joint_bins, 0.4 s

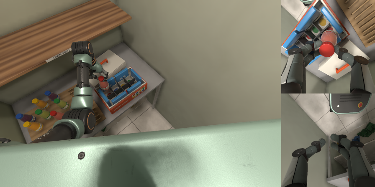R joints -43 0 109 0 -57 -90, 184 -238 836, 15 0 -99, -1 100 0, 12, tips 0 -15 146, 12 14 147, -12 14 147. L joints 27 -4 81 -1 -108 -100, 550 199 1038, -1 -5 -100, 20 98 -5, 25, tips 0 21 144, 12 -21 146, -12 -22 146. Torso joints 928. Base. Camera 115 -6 1668, 44 -4 -90, -10 -100 0

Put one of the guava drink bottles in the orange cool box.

128 128 128 128 128 128 24 128 128 128 128 128 128 128 128 128 123 131 97 134 165 129 21 128 128 128 128 128 128 128 128 128 128 128 128 128
